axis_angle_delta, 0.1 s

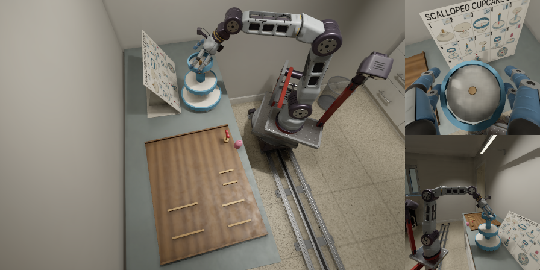R 475 -568 290, 18 -58 -79, -96 -28 -1, 120, tips 18 -68 147, 18 68 146, -18 68 147, -18 -69 147. Base. Camera 1236 -211 1001, -46 -20 -87, -39 92 -1

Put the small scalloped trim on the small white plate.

position: 0.1 0.1 -0.9; rotation: -0.90 -0.43 0.01 0.3; gripper: 12.0; thumb: 0.0 -0.1 0.0; index: 0.0 0.0 0.0; middle: 0.0 -0.6 0.2; ring: 0.0 0.5 0.1
base: 0.0 0.0 0.0
